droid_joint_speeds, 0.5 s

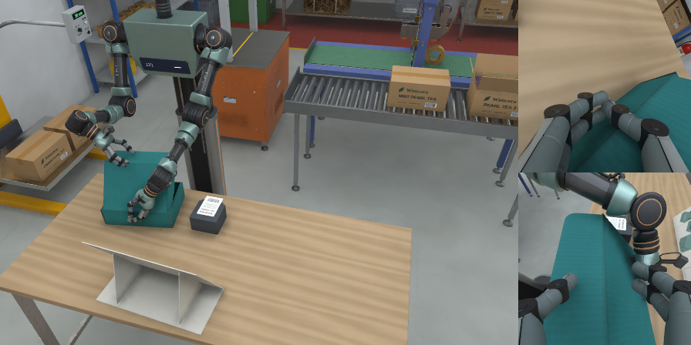R joints 19 -4 95 48 -111 9, 484 -40 278, -9 74 -67, 98 17 5, 65, tips 0 -42 146, 12 40 146, -12 40 146. L joints 30 -10 42 30 -53 59, 621 2 70, 32 -56 -76, -42 -81 42, 0, tips 0 4 145, 12 -4 147, -12 -4 147. Torso joints 881. Base. Camera 1692 905 1297, -75 -24 -62, -28 96 -4

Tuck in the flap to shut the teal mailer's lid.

[0.02, 0.00, -0.03, -0.01, 0.01, -0.01, 0.48, 0.000, 0.000, 0.000, 0.000, 0.000, 0.000, 0.000, 0.000, 0.000, 0.00, 0.00, 0.00, 0.00, 0.00, 0.00, 1.00, 0.000, 0.000, 0.000, 0.000, 0.000, 0.000, 0.000, 0.000, 0.000, 0.000, 0.000, 0.000, 0.000]
